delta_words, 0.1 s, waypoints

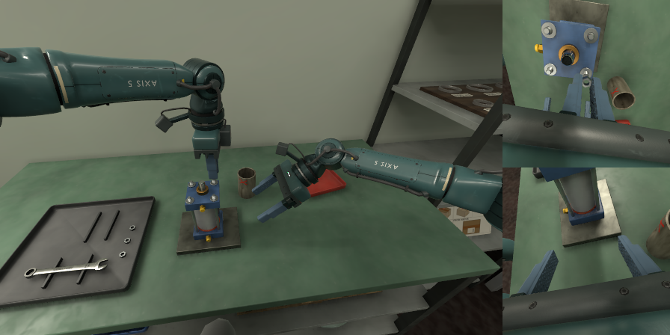R 23 407 383, -76 64 -11, -13 1 99, 85. L -89 317 400, -1 100 0, -3 0 100, 13. Base. Camera 501, 0 61 79, 100 0 0

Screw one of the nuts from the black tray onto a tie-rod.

R down 1 tipaway 0 L left 1 down 12 close 3 B500500500
